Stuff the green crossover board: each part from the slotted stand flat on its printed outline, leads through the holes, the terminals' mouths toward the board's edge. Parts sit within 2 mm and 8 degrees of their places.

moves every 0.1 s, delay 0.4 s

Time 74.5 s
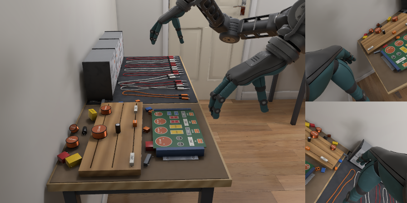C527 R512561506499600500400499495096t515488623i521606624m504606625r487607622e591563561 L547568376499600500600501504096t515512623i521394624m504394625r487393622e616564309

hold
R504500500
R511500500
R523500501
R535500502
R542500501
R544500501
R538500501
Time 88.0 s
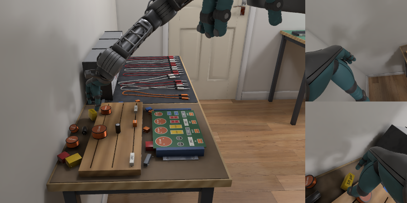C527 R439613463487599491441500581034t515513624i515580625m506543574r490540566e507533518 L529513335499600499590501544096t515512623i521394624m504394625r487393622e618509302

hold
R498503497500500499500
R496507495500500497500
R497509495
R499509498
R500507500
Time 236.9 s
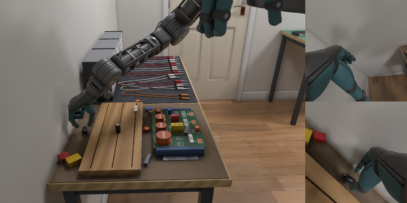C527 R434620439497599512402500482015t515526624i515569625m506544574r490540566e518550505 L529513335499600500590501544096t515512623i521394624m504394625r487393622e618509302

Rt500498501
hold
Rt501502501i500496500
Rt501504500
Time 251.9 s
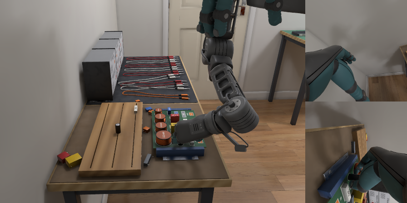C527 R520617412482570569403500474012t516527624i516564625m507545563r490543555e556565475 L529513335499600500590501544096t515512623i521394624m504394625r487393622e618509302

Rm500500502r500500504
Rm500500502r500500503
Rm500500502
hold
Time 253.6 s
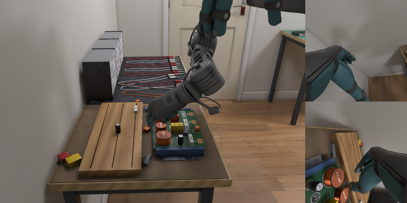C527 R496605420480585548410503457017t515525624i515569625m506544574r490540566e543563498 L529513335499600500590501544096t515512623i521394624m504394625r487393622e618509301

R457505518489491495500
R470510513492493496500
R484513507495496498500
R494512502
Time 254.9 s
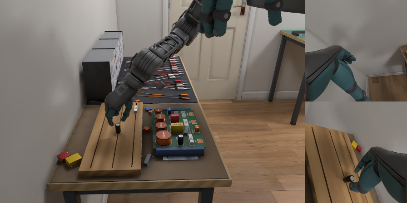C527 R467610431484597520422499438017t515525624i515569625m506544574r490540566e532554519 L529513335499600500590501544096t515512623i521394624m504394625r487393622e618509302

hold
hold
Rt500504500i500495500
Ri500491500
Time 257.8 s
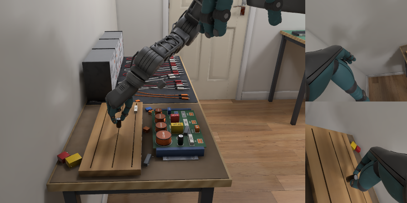C527 R469607431482596519422498437006t515532624i516559625m507545563r490542556e533554521 L529513335499600500590501544096t515512623i521394624m504394625r487393622e618509302

R555496488500496500500e519506502
R555497488500496500500
R555497488500496499500
R549501490500496499500
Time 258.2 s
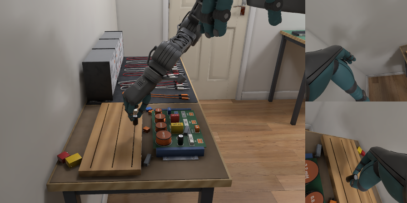C527 R488604427482597518425499434006t515532624i516559625m507545563r490542556e540556523 L529513335499600500590501544096t515512623i521394624m504394625r487393622e618509301

R540509492
R527516495500498500500t502511497r500501499
R514519497
R503515499
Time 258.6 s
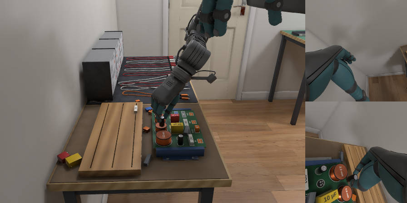C527 R510602422482597517429499430006t515532624i516559625m507545563r490542556e549558523 L529513335499600500590501544096t515512623i521394624m504394625r487393622e618509302

R499509500
R500504500
hold
hold
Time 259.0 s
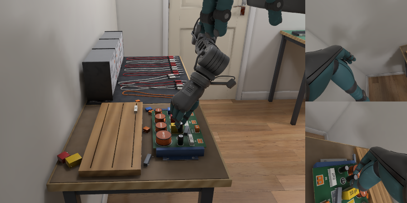C527 R519608421481597516431499428006t515532624i516559626m507545563r490543556e553560522 L529513335499600500590501544096t515512623i521394624m504394625r488393622e618509302

hold
R499501500
R498502501
R498502501499501499500
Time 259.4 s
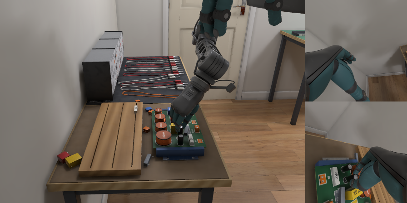C527 R519610421481597516431499428006t516532624i516559626m507545563r490543555e553560522 L529513335499600500590501544096t515512623i521394624m504394625r487393622e618509302

R499502501
R500502500500500500500
R501502500
R500502499
R500502500
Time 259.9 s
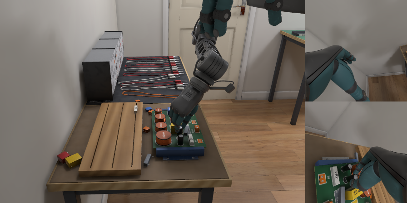C527 R519611421482597516430499428006t516532624i516559626m507545563r490543555e553559522 L529513335499600500590501544096t515512623i521394624m504394625r488393622e618509302

R500502500
hold
R500501500
hold
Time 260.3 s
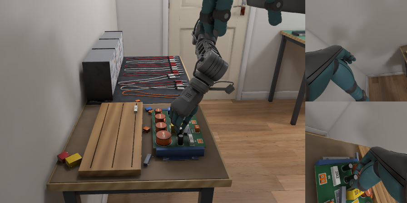C527 R519612421482597516430499428006t516532624i516559626m507545563r490543555e553559522 L529513335499600500590501544096t515512623i521394624m504394625r487393622e618509302

hold
hold
R500502500
R500503500
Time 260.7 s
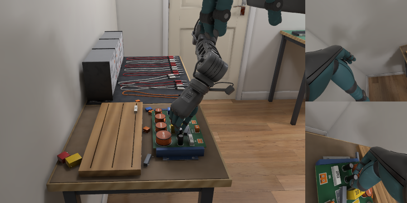C527 R519612421482597516430499428006t516532624i516559626m507545563r490543555e553559522 L529513335499600500590501544096t515512623i521394624m504394625r487393622e618509302

R500504500
R500503500t502508498i501492498
Rt501503499i500497499
Rt500499500i500501500
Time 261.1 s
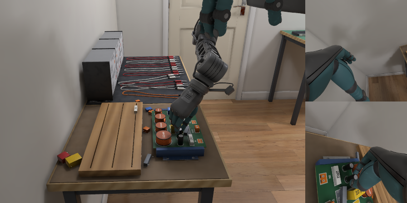C527 R519613421482597516430499428006t516532624i516559626m507545563r490543555e553560522 L529513335499600500590501544096t515512623i521394624m504394625r487393622e618509302

Rt500497500i500503500
Rt500495500i500505500
Rt500494500i499508499m500498503r500498504
Rt500497500i499506500m500499504r500497506
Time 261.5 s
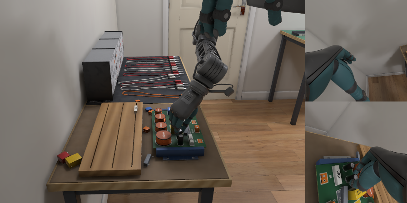C527 R519614421482597516430499428008t516530624i516561626m507545563r490543555e553560522 L529513335499600500590501544096t515512623i521394624m504394625r487393622e618509302

R500500500i499503500m500498507r500498507
Rm500499507r500499506
Rm500500506r500500504
Rr500500503
hold
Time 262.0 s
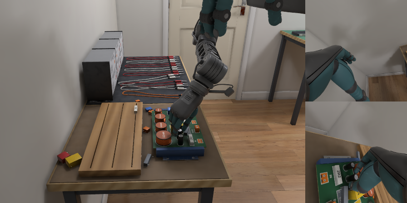C527 R519614421482597516430499428016t515525624i515568625m507544566r490541560e553560522 L529513335499600500590501544096t515512623i521394624m504394625r487393622e618509302

Rm499500501
hold
R500495500
R500486500e495498501
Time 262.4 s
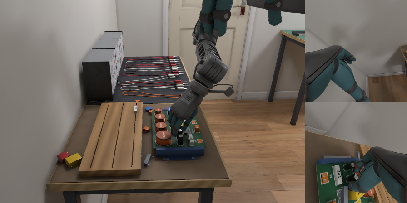C527 R519614421482597516430499428015t515526624i515568625m506543573r490541566e553560522 L529513335499600500590501544096t515512623i521394624m504394625r487393622e618509302

R495478505500503500500
R487476515500507500500
R477483527500513500500t500502500i500497500
R469494537500517500500t500506499i501493498m500500499r500500498
R464502542501520501500t500501500i500498500m500500501r500499500
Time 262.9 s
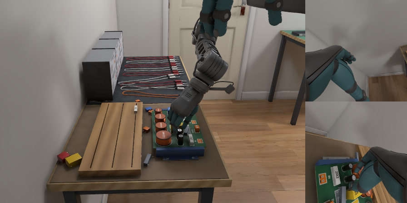C527 R518609421482597516430499429015t515526624i515568625m506543574r490541566e552559523 L529513335499600500590501544096t515512623i521394624m504394625r487393622e618509302

R463505543501521501500t500505499i500495499m500500499r500500499
R463505543501521501500t500499500i500501500m500500501r500500501e498492514
R464505543500520500500t500504499i500495499m500501499r500500499e496492513
R462505544500520501500t499498501i499503501m500501501r500500501e497493511
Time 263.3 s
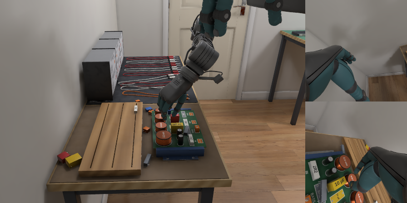C527 R507605435486597520416499446009t516529624i516564625m506543573r490540565e552556529 L529513335499600500590501544096t515512623i521394624m504394625r487393622e618509301

R463505543501521501500e498494508
R466507540501519501500e498496505
R470510535500517501500i500501500m500500501e498498502
R478515526500512500500
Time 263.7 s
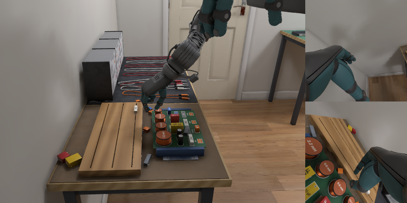C527 R492607452491597523404498472007t515531623i516562625m506544573r490540565e552553534 L529513335499600500590501544096t515512623i521394624m504394625r487393622e618509301

R488517514500507500500
R496514504
hold
hold
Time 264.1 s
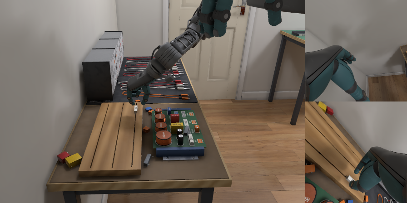C527 R480611467497597525400498495012t515528624i515566625m506544574r490540566e551552536 L529513335499600500590501544096t515512623i521394624m504394625r487393622e618509301

hold
hold
R500505500
R500509500501500500500
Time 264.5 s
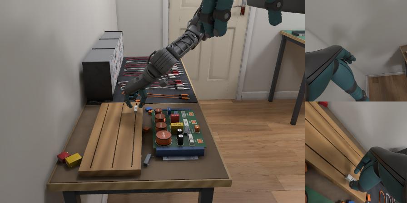C527 R479615468497597525400498497012t515528624i515566625m506544574r490540566e551552535 L529513335499600500590501544096t515512623i521394624m504394625r487393622e618509302

R500510500
R500507500
R500504501500500499500
hold
hold
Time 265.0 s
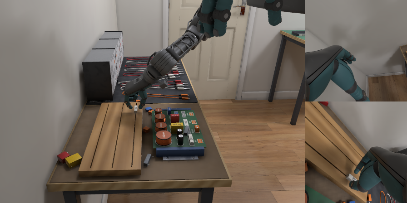C527 R479617468497597526400498497012t515528624i515566625m506544574r490540566e551553534 L529513335499600500590501544096t515512623i521394624m504394625r487393622e618509302

Rt500505500i500495500
hold
Rt500505500i500495500
Rt500505500i500495500
